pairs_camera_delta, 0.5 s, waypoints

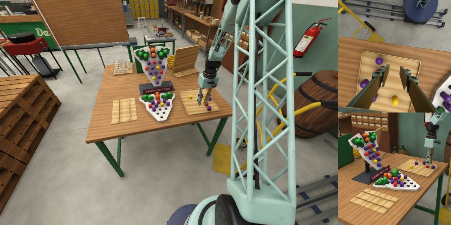R 274 -86 1053, -1 71 70, -97 16 -18, 40. Camera 1591, 0 -71 -70

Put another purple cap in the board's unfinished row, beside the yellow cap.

position x=+72 y=+8 z=+14 rotation rx=+0.0 ry=+0.6 rz=-0.5
